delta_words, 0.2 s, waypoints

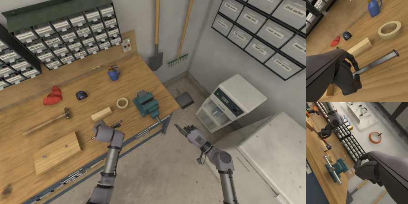R 179 722 194, -35 60 72, -64 -72 29, 0, tips 33 78 94, 26 110 121, 5 40 64, -11 38 59, -27 36 54. L -303 804 207, -2 100 -8, 70 -5 -72, 1, tips 15 -35 107, 22 -58 109, 5 -45 63, -12 -43 56, -28 -40 50. Base. Camera 1768, 0 89 46, 100 0 0

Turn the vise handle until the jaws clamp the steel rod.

R right 0 tipaway 0t500500500i500500500m500500500r500500500l500500501 L right 22 up 63 away 7 tipaway 3 cw 6 tipright 16 close 1t503485493i499516489m500500501r500501501l500500500 B500500500
